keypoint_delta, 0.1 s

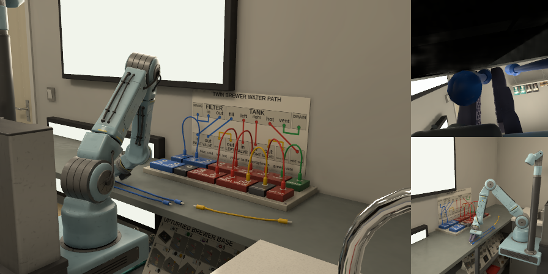R -368 460 1466, -67 62 41, -52 0 -85, 12. Base. Camera 474, 0 19 98, 100 -2 0

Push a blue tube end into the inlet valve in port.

R503477500498504490510504511 B500500500
